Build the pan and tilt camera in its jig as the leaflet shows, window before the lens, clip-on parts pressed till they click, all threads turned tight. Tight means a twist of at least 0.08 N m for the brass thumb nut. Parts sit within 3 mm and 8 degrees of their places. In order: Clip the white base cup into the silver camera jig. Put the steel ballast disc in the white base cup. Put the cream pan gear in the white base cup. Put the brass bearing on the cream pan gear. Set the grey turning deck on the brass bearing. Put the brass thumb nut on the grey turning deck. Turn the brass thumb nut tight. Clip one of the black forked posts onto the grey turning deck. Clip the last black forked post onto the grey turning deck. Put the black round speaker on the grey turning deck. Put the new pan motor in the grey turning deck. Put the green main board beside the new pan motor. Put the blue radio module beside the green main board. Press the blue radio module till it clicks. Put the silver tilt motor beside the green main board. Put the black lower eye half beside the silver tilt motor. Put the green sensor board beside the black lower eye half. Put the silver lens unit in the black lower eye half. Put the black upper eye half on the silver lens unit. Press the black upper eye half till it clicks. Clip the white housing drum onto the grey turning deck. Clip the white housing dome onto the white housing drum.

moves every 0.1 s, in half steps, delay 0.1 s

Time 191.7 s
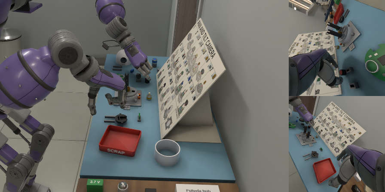C533 R482620415499600500591501542046t515505624i515588625m507544574r490540566e401609384 L509650516553583519465500594020t515478624i515429625m506457574r490460566e449579591

L500514498502500500500
L500510500
hold
hold
hold
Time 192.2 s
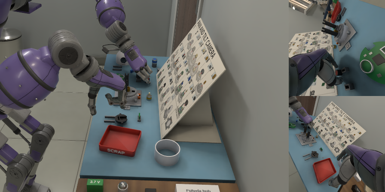C533 R482620415499600500591501542046t515505624i515588625m507544574r490540566e401609384 L509653516552583520465500594020t515478624i515429625m506457574r490460566e449580591

Lt500496500i500504500
hold
Lt500496500i500505500
Lt500497500i500505500
Lt500497500i500505500
Lt499497500i500505500
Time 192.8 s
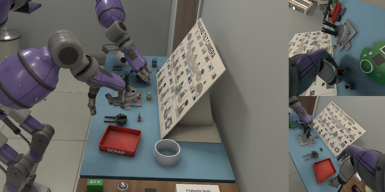C533 R482620415499600500591501542046t515505624i515588625m507544574r490540566e401609384 L509653516552583520465500594013t515473624i515434625m506457574r490460566e449580591

Lt499497500i500505500
Lt500497500i501505500
Lt500496500
Lt501497499i501504498
Lt501493498i501508497m500500498r500500498
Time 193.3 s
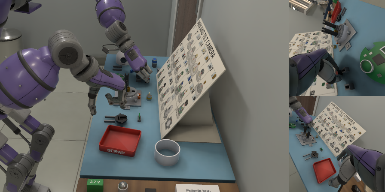C533 R482620415499600500591501542046t515505624i515588625m507544574r490540566e401609384 L509653516552583520465500594007t515470625i516439626m506457574r490460566e449580591

Lt501489497i501511496m500500497r500500497
Lm500500497r500500497
Lt501488497m500500497r500500497
Li502510497m500500497r500500497
Lm500500497r500500497
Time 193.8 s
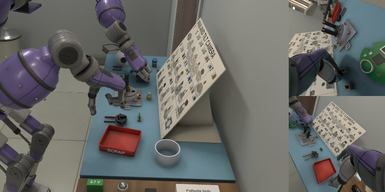C533 R482620415499600500591501542046t515505624i515588625m507544574r490540566e401609384 L509653516552583520465500594006t515470624i516441625m506457570r490460561e449580591

Li502511497m500500497r500500497
L500494500t502488496m500500497r500499497
L500482500m500500497
L496462494500502500500i501512496m500500497r500499498
L490444486500504500500
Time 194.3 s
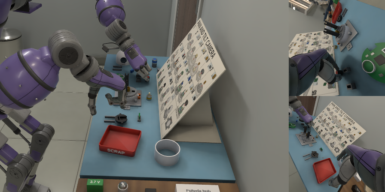C533 R482620416499600500591501542046t515505624i515588625m507544574r490540566e401609384 L509651516552583520466500594006t515469624i516440626m506456565r490459557e449579591

L478432472500510500500e500452502
L466428458500516500500m500499499r500499499
L456426446500520502500
L454428442500522502500
L450440436500524500500
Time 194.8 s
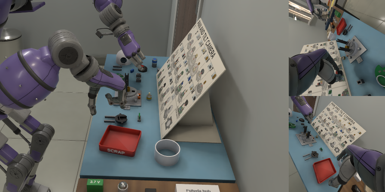C533 R482620415499600500591501542046t515505624i515588625m507544574r490540566e401609384 L500631504555583511480500598006t515469624i516440625m506455563r490458556e450566590

L444464430500526500500
L438488424500530502500e524484460
L440508424498530502500e526496458
L454528440498522500500e526514464
L476552470500512500500
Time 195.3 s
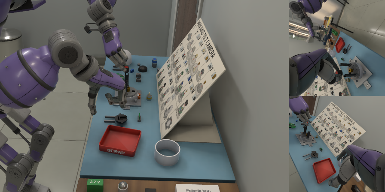C533 R481620415499600500591501542046t515505624i515588625m507544574r490540566e401609384 L486629485555583498503500600006t515469624i516440625m506455563r490458556e455564580

L494550492
L498546500
L500530500
L500522500
L500512502
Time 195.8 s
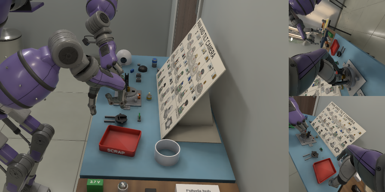C533 R482620415499600500591501542046t515505624i515588625m507544574r490540566e401609384 L485639484556583497505500600006t515469624i516440625m506455563r490458556e457572579

L500506502
hold
hold
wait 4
L500502500498500498500
L502506500492500496500
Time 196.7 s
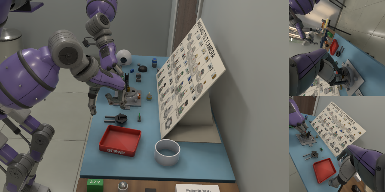C533 R482620415499600500591501542046t515505624i515588625m507544574r490540566e401609384 L485640484556583497505501600006t515469624i516440625m506455563r490458556e457573579

L500508500
L500510500496500498500
L500510498
L500512500
L500510500
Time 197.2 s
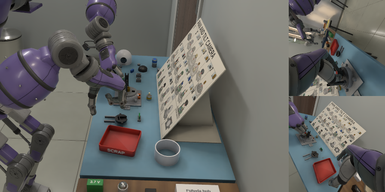C533 R482620415499600500591501542046t515505624i515588625m507544574r490540566e401609384 L485642484557582494505504600006t515469624i516440625m506455563r490458556e456577581

L500510500
L500510500
L500510500
L500510500
L500500500
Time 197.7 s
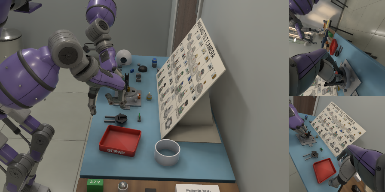C533 R482620416499600500591501542046t515505624i515588625m507544574r490540566e401609384 L485644484558581494505504600006t515469624i516441625m506455563r490458556e456579581

hold
hold
hold
hold
hold
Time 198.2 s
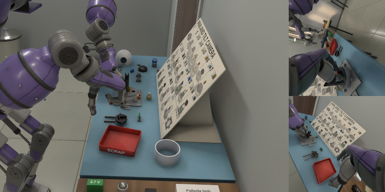C533 R482620415499600500591501542046t515505624i515588625m507544574r490540566e401609384 L485644484557582494505504600006t515469624i516441625m506455563r490458556e456579581

Lt502491498i502510497r499499500
L500498500t501495499i501506498
L500494500t501496499i501504498m500500501r500500501
L500494500r500501502
L500496500m500500502
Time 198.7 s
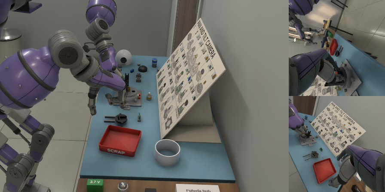C533 R482620415499600500591501542046t515505624i515588625m507544574r490540566e401609384 L485643484557582494505504600007t515470624i516441625m506455564r490457557e456578581

Lr500501502
hold
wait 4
L500500500502500502500
L500500500504500504500
L498500500506500508500
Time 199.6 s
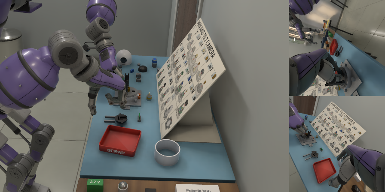C533 R482620416499600500591501542046t515505624i515588625m507544574r490540566e401609384 L485643484556582495505503600007t516470624i516440625m507455565r490458559e456577580

L498500500508500508500
L500502500508500506500
L500504500
L500506500502500502500
L500508500
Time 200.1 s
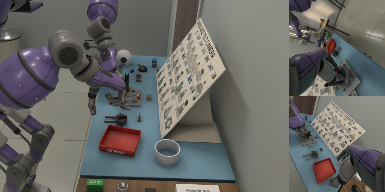C533 R482620415499600500591501542046t515505624i515588625m507544574r490540566e401609384 L484644484553585499505498600007t516469624i516440625m507455565r490458559e457574578

L500508500
Lt500498500m500500501
Lt499497500i500503500
Lt499495499i500505499m500501500
Lt500494498i501506498m500500498r500499499
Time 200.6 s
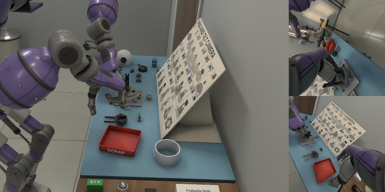C533 R482620416499600500591501542046t515505624i515588625m507544574r490540566e401609384 L484645484552585499505498600003t516468624i516443624m507456566r490458559e458574578

L502500500t500492498i501507498r500499498
L502498500t500491497i501508497m500499498
L502494500t500496499i500502499
L502492500t500498500i500501500m500500501r500500501
L504490500t500498500i500502500m500501503r500501502
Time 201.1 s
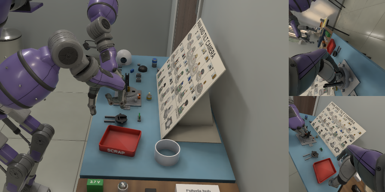C533 R482620415499600500591501542046t515505624i515588625m507544574r490540566e401609384 L484644484552585499505498600000t516465623i516445624m507455564r490457557e458574578

L502490500t500497499
L502492500t499496499i500504499r500501502
Lm500500501
hold
Li501503499
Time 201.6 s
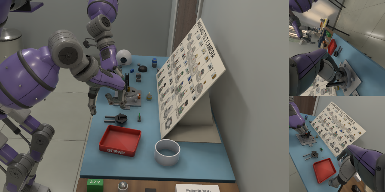C533 R482620416499600500591501542046t515505624i515588625m507544574r490540566e401609384 L484642484552585499505498600000t516464623i517446624m507456567r490459560e457573578

hold
Lt500497499
hold
hold
Lm500500501
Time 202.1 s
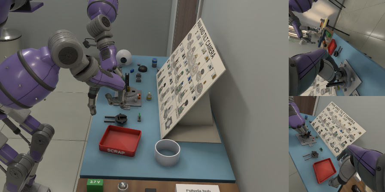C533 R482620415499600500591501542046t515505624i515588625m507544574r490540566e401609384 L484642484552585499505498600000t516463623i517447624m507456567r490459560e457573578

hold
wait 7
Lt501497500
hold
hold
hold
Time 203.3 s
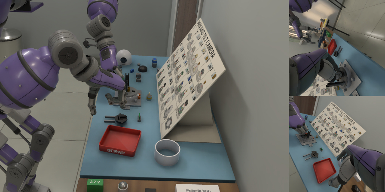C533 R482620415499600500591501542046t515505624i515588625m507544574r490540566e401609384 L484642484552585499505498600000t517463623i517447624m507456568r490459560e457573578

L502500502496500496500t499497499
L500498502494500492500
L500498502490500486500t498497499i500504499
L498500502486500482500
L498498502484500480500t499497499
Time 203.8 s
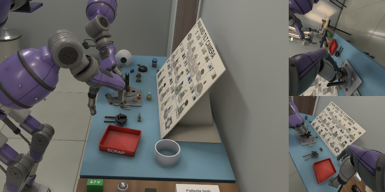C533 R482620415499600500591501542046t515505624i515588625m507544574r490540566e401609384 L484642484557582496505502600000t517463623i517447624m507456568r490459560e456576580

L498498504486500480500
L500498502490500484500
L500500502492500488500t500496499i501503499
L500500500494500492500t500495499i501504499m500500498r500500499
Lt499499501i500499502m499501507r500501506
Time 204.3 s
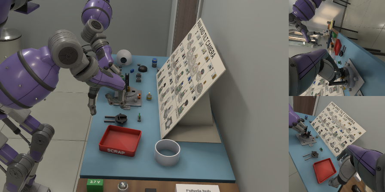C533 R482620415499600500591501542046t515505624i515588625m507544574r490540566e401609384 L484641485569571487506512599000t516461623i517449624m507456568r490459560e451587586

L500500500498500498500i499494502
Lt499498501m500500506
Lt499497501
Lt499496500
Lt500497498i500507498m500500499
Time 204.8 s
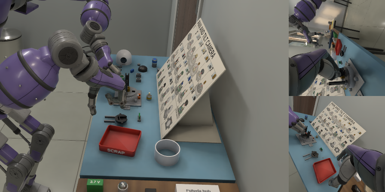C533 R482620416499600500591501542046t515505624i515588625m507544574r490540566e401609384 L484641485570570486506513599000t515459624i516444626m506457574r490460565e451588587

Lt500494497i501511497m500500497r500500498
Li501509497r500500497
Lt501495499i501507498m500500497
L500500500m500500497r500500497
Lt501494498i501507498m500500497
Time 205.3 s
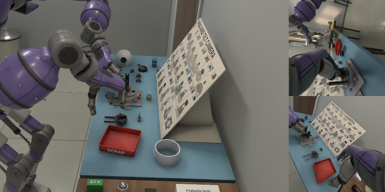C533 R482620415499600500591501542046t515505624i515588625m507544574r490540566e401609384 L484641485570570486506513599000t515458624i516447625m506457571r490460563e451588587

Lt501492497i502508497m500500497r500499497
Lt501491497i502510497m500500497
Lt501490496i502511496m500500497r500499498
Lt501489496i501512495m500500497r500499498
Lt501488496m500499498r500499498
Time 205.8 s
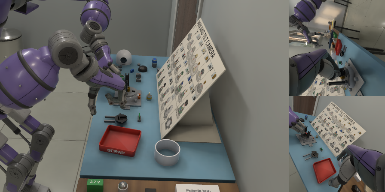C533 R482620415499600500591501542046t515505624i515588625m507544574r490540566e401609384 L484640485570570486506513599000t515458624i517448626m506456566r490459559e451588587

Li502512495m500499498r500499498
Lr500499498
Lt501489496i502511496
Lt501488495i502512495
hold
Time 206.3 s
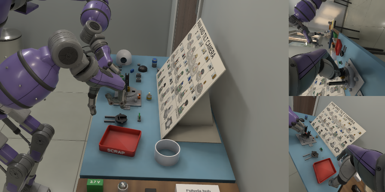C533 R482620415499600500591501542046t515505624i515588625m507544574r490540566e401609384 L484640485570570486506513599000t515458624i517448625m506455564r490457556e451588587

Lm500499499
Lt502488496
hold
hold
hold
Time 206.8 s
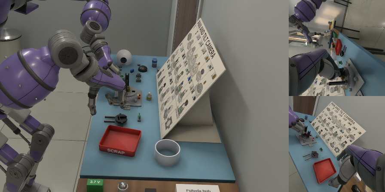C533 R482620415499600500591501542046t515505624i515588625m507544574r490540566e401609384 L484641485570570486506513599000t515458624i517448625m506454563r490457556e451588587

hold
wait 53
L500502500
hold
L498504500
hold
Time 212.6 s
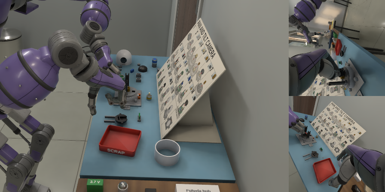C533 R482620415499600500591501542046t515505624i515588625m507544574r490540566e401609384 L484641485570570486506513599000t515458624i517448625m506454563r490457556e451588587

L500504500
L500504500t501492497i501508497
L500504502t501495498i501505498m500501501
L500504502t501494498i501506498r500501501
L500504502i501507498m500501501
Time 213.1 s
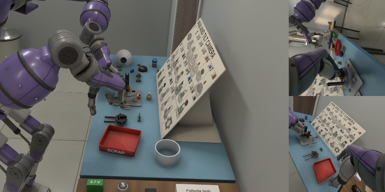C533 R482620415499600500591501542046t515505624i515588625m507544574r490540566e401609384 L483641485570570486506513599000t515458624i517448625m506455563r490457556e451589587

L500504500m500500502r500501502
Lm500500502
Lm500500502r500500502
hold
Lm500501502
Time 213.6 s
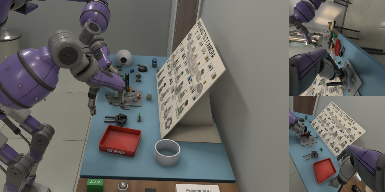C533 R482620415499600500591501542046t515505624i515588625m507544574r490540566e401609384 L483642485570570486506513599000t515458624i516448626m506456566r490458558e450589587

Lr500501501
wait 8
L502504500
L500504502
L500506502
hold
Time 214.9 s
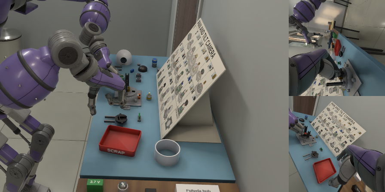C533 R482620415499600500591501542046t515505624i515588625m507544574r490540566e401609384 L483642485570570486506513599000t515458624i516447626m506456568r490459560e450589587

L502506500t501493498i501508497
Lt501492497i501509496m500499499
L502506502t502490497i502510496r500499499
Lt502489496i502511496m500499498r500499498
L502506502t501493497i501508497m500500498
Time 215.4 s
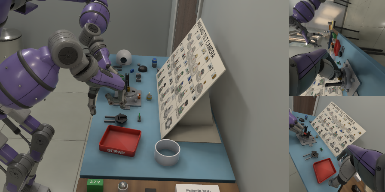C533 R482620415499600500591501542046t515505624i515588625m507544574r490540566e401609384 L483643485570570486506513599000t515458624i517448625m506456567r490459559e450590587

Lt501494498i501508497m500500499r501500500
Lm500501501r500500501
hold
Lm500500502r500500501
hold
hold
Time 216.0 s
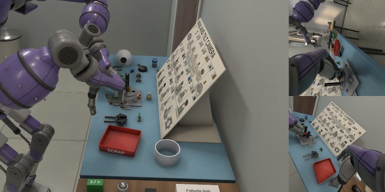C533 R482620415499600500591501542046t515505624i515588625m507544574r490540566e401609384 L482644485570570486506513599000t515458624i516448625m506456567r490458559e450590587

L502504500
L500504500
Lr500501501
L498502500
Li501507498
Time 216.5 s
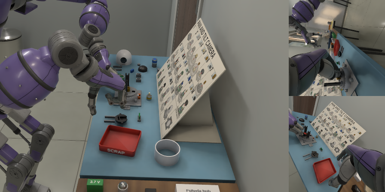C533 R482620416499600500591501542046t515505624i515588625m507544574r490540566e401609384 L482644485570570486506513599000t515458624i517448625m506456567r490459560e450591587

L496502500
L494500500t501494498m500500499r500499499
L492500500i501506498
Lt501493498i501507497m500500498r500499498
Lt501492498i501509497m500500498
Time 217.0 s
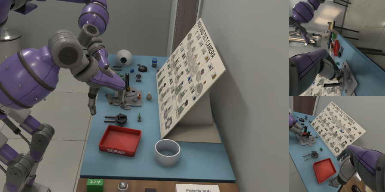C533 R482620415499600500591501542046t515505624i515588625m507544574r490540566e401609384 L481644485570570486506513599000t515458624i517448625m507456566r490458559e450591587

Lt502490497i502510497m500500498r500499498
Lt502489496i502511496m500499498r500499498
Lt502487496i503513495
Lt501490497i501510496m500499498r500499498
Lt501496499i500504499m500500499r500500499
Lm500501502r500501502
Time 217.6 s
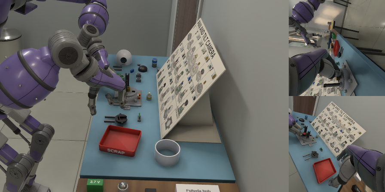C533 R482620415499600500591501542046t515505624i515588625m507544574r490540566e401609384 L481644485570570486506513599000t514458625i517447626m507455563r490456556e450591587

Lt501497498m500501503r500502503
L500494500i501504498m500501504r500502504
L500486500m500501503
L500472500
L500458500t500496499i500499500m500500502r500500502
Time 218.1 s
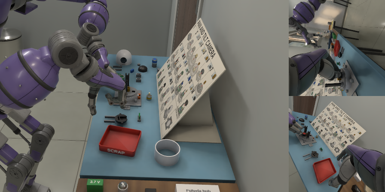C533 R482620416499600500591501542046t515505624i515588625m507544574r490540566e401609384 L481641485570570486506513599000t514461624i518450625m507456568r490459560e450589588

L500446500i500499500m500500503r500500503
L500442500m500500503e504458506
L500450500t501496499m500500503r500501502e504460502
L500466500r500501502e502472504
L498484500i500498500m500500502e502484500
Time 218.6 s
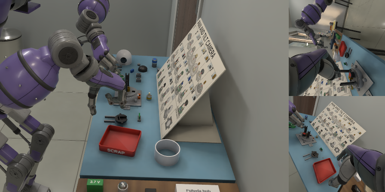C533 R482620415499600500591501542046t515505624i515588625m507544574r490540566e401609384 L481630485570570486506513599000t514461625i518450625m507457571r490460563e451582588

Lt500497499r500500501e500496502
L500500500
hold
hold
hold
L504494506500498502500
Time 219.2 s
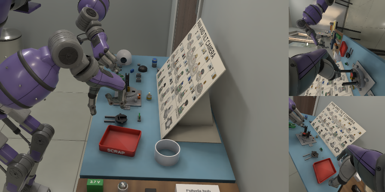C533 R482620415499600500591501542046t515505624i515588625m507544574r490540566e401609384 L481628485570570486506513599000t514461625i518450625m506457573r490460565e451580589

L510488516500496506500t500504500i499491502
L522488534502490512500t500515500i498480502m500500501r500500501
L532494552502486518500t500520499i498476500
L542498566502482524500t500515499r500500501
L548498576502480526500i499491499e470458532
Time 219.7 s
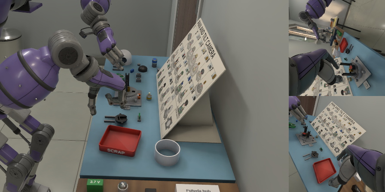C533 R482620415499600500591501542046t515505624i515588625m507544574r490540566e401609384 L486627494563577492497512599018t514477624i516430626m506457574r490460565e448576593

L552502580502478528500i499497500
L550508580500478528500t500500501i499500500
L550514580496478528500
L550520582494478528500i500501500
L550522584494478528500
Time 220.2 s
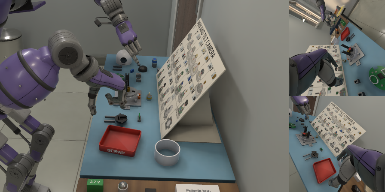C533 R482620415499600500591501542046t515505624i515588625m507544574r490540566e401609384 L499630517541591502473510596025t514481625i515426626m507457574r490460566e439568602

L550522584496478528500i500501500
L550520582496478528500t501499500i500501500
L550522582494478530500
L550522580494478528500
L550522580494478528500e516510488
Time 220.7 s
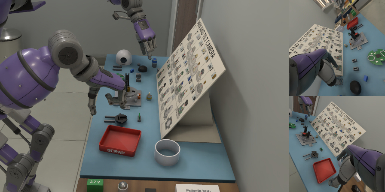C533 R482620415499600500591501542046t515505624i515588625m507544574r490540566e401609384 L511636539516599502453506588023t515480625i515426626m507457574r490460566e437570603

L544520570496482524500
L536518558496486518500
L522518538498490512500
L514518524500492508500
L506516510
